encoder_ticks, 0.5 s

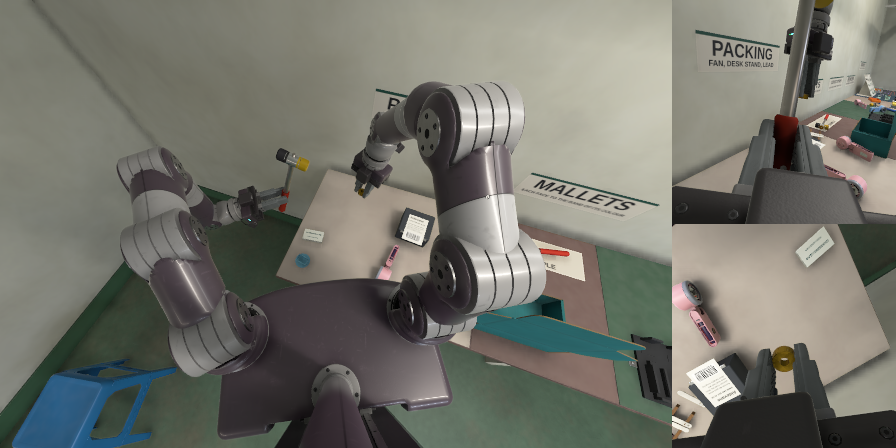R joints -3 4 43 90 12 43 -139, 423 -139 310, 0 15 -99, 74 66 10, 20. L joints 21 58 22 93 -102 -99 2, 434 101 306, 14 -98 13, -98 -15 -9, 20. Torso joints 843. Base. Camera 7 -7 900, 47 -6 -88, -12 -99 0
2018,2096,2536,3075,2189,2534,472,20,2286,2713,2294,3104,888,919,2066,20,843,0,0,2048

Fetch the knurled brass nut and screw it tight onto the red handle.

1925,1898,2504,3172,2266,2553,278,0,2302,2777,2298,3048,813,947,2050,0,846,0,0,2048
